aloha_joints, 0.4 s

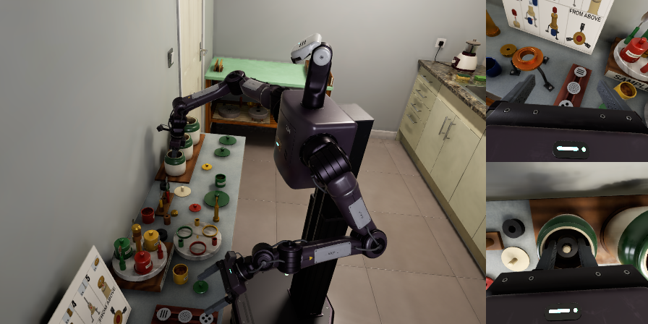R joints 84 69 -111 70 -57 4 -72, 495 -532 861, 13 -4 -99, -23 -97 0, 37. L joints -35 15 19 127 -21 -36 -150, 449 336 921, 82 4 -57, 5 -100 0, 110. Torso joints 781. Base. Camera 542 993 1832, -22 -81 -55, -97 22 7
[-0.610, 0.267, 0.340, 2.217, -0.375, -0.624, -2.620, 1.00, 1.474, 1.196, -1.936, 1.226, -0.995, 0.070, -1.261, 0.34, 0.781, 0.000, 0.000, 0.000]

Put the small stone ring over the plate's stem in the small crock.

[-0.610, 0.267, 0.340, 2.217, -0.375, -0.623, -2.620, 1.00, 1.473, 1.196, -1.936, 1.225, -0.996, 0.070, -1.261, 0.47, 0.781, 0.000, 0.000, 0.000]
